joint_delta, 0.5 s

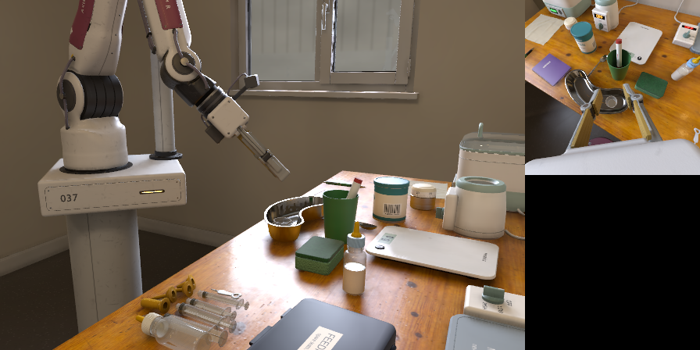R joints -39 18 144 -57 -31 15, 294 374 150, 15 67 -73, 99 -13 8, 47. Camera 1091 101 333, -93 28 -23, 29 96 0

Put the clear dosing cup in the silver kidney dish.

R512394523492517512500
